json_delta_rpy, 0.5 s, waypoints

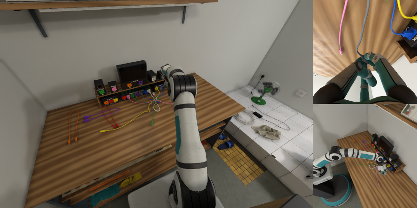R 740 -326 110, 17 -40 -90, 59 -69 42, 23, tips 0 28 100, 10 -4 148, 10 11 147, -10 11 148, -10 -4 148. Base. Camera 19 152 735, 67 -30 -68, -41 -91 0

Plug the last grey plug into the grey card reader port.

{"arm": {"position": {"x": 14.2, "y": 21.9, "z": 36.7}, "rotation": {"roll": -19.0, "pitch": 14.3, "yaw": 13.0}, "grip": 0.06, "thumb": {"thumb_x": 0.0, "thumb_y": -0.2, "thumb_z": -0.6}, "index": {"index_x": -14.9, "index_y": 3.9, "index_z": -10.0}, "middle": {"middle_x": -12.0, "middle_y": -2.3, "middle_z": -5.0}, "ring": {"ring_x": 12.1, "ring_y": -0.1, "ring_z": -5.8}, "little": {"little_x": 14.5, "little_y": 4.4, "little_z": -11.0}}, "base": {"forward": 0.0, "left": -0.3, "turn_left": 0.0}}
